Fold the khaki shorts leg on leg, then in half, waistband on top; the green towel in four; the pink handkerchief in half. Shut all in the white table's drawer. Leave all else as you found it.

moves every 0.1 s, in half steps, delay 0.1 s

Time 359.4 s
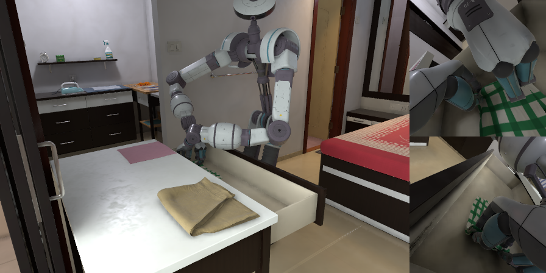C518 R486670658491599495551500414002t522549651i528571654m507571654e448561777 L465672644491599491562499422000t523449652i533431654m506431653e593612605

L500500500
hold
R500500500t504527489i502480492m500491496
R499502502t503522492i502483494m500492497 L499502502t501479491i496516494m501507497
R498502503t502520493i501485494m500493497 L498504503t499495498i496506498m500501500
R497504505t500514495i499489496m500495498 L497504505t498508501i497497500m500495501
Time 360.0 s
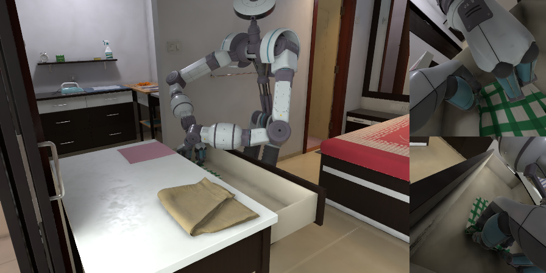C518 R486670658491599495551500414002t523549652i531572655m506572654e448561777 L465672644491599491562499422000t523449652i533431654m506431653e593612605

R495504507t499503499i499496498m500498499 L495504504i498498500m500497501
R495504507t499492501i500504500m500504500 L495504507t499511502i499494501m500494501
R495504507t499494501i500502500m500501500 L495506507t500505501i500497500m500497500
R495504507t499491501i500505500m500505500 L498504506t500505500i500495500m500495500
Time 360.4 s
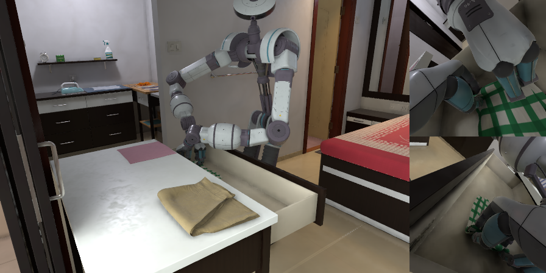C518 R485671659491599495551500414005t522547652i530572654m506573654e448561777 L465673645491599491562499422009t521456653i529428654m506428654e592613605

R495502507t499496500i500502500m500502500 L497502505t500501500i500499500m500499500
R497500505t500495500i500505500m500505500 L497500505t500503500i500496500m500496500
R497500505t500499500i500501500m500501500 L495500507i500498500m500498500
R497502505t500496500i500504500m500504500 L497500508t500505500i500495500m500495500
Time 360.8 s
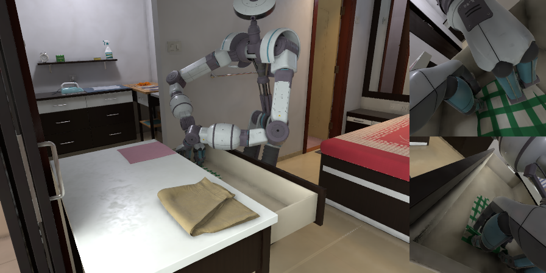C518 R485672660491599495551500414017t521539653i530576654m506577654e448560778 L464674646491599491562499422017t521461653i529424655m506424655e592613606

R495500507t500498500i500502500m500502500 L497500508t500501500i500498500m500499500
R498500506t500495500i500505500m500505500 L497500505t500504500i500496500m500496500
R497500505t500498500i500502500m500502500 L497500505t500501500i500499500m500499500
R497500505t500496500i500504500m500504500 L495500507t500505500i500495500m500495500
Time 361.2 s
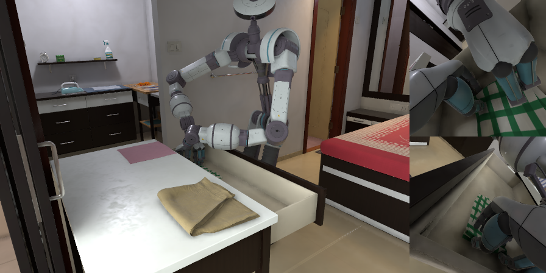C518 R484672662491599495551500414024t521536653i530580654m506580654e448560779 L463674647491599491562499422023t521464653i530420654m506420654e591613607

R495500507t500498500i500502500m500502500 L495500507t500502500i500499500m500499500
R497500505t500495500i500505500m500505500 L497500505t500505500i500496500m500496500
R497500505t500493500i500507500m500507500 L498500503t500506500i500494500m500494500
Rt500491500i500509500m500509500 Lt500510500i500490500m500491500
